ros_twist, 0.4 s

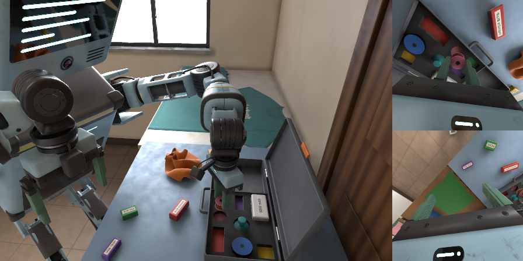R 412 -130 243, 0 0 -100, 0 100 0, 110. L 570 164 90, -1 1 -100, -86 51 1, 33. Base. Camera 818 -294 603, -51 70 -50, 81 59 0

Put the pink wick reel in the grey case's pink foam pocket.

right_twist: {linear: {x: 0.000, y: 0.000, z: 0.000}, angular: {x: 0.00, y: 0.00, z: 0.00}}
right_gripper: {position: 0.110}
left_twist: {linear: {x: 0.000, y: -0.005, z: -0.058}, angular: {x: 0.00, y: 0.00, z: 0.00}}
left_gripper: {position: 0.000}
cmd_vel: {linear: {x: 0.000, y: 0.000}, angular: {z: 0.000}}
